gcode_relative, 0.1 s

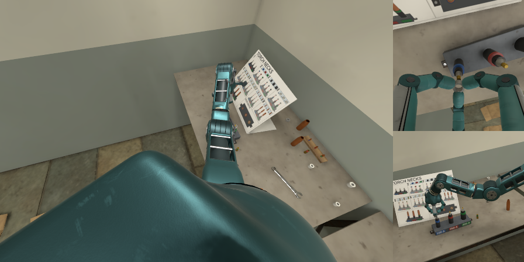R 558 388 127, 0 0 -100, -94 -33 0, 14, tips 0 -15 136, 13 8 136, -13 8 136. Base. Camera 75 53 709, 34 40 -85, 76 -65 0

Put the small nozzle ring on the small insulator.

G91 G1 X-0.1 Y0.3 Z-7.8 A0.0 B0.0 C0.0 S0.6
